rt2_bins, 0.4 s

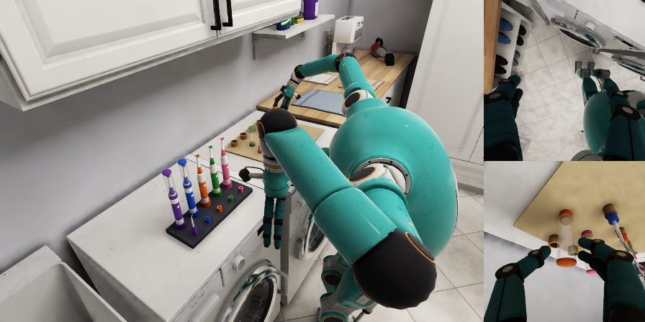R 420 -679 95, 50 28 -82, -52 85 -3, 41, tips 0 -30 146, 12 29 147, -12 29 146. L 246 312 277, 0 1 -100, 0 -100 -1, 126, tips 0 75 145, 12 -74 147, -12 -74 147. Base. Camera 161 804 772, 26 -79 -55, -96 -26 -7

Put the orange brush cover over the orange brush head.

0 128 128 128 128 128 128 199 128 134 128 128 123 128 128 124 128 128 128 128 128 128 128 0 128 128 128 128 128 128 128 128 128 128 128 128
